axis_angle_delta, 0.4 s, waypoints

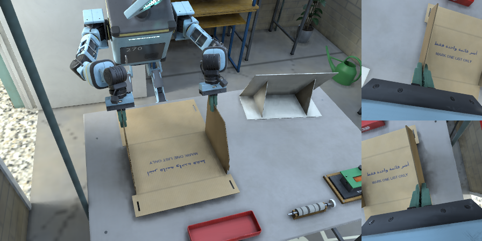R 745 -195 212, 42 0 -91, 0 -100 0, 2. L 742 206 211, 41 0 -91, 1 -100 0, 2. Base. Camera 1626 -221 1108, -67 21 -71, 27 96 3

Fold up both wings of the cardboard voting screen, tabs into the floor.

right position: -5.0 -0.1 0.6; rotation: -0.03 -1.00 -0.03 13.4; gripper: 0.0
left position: -5.1 -0.1 0.3; rotation: 0.02 -1.00 0.01 13.2; gripper: 0.0
base: 0.0 0.0 0.0
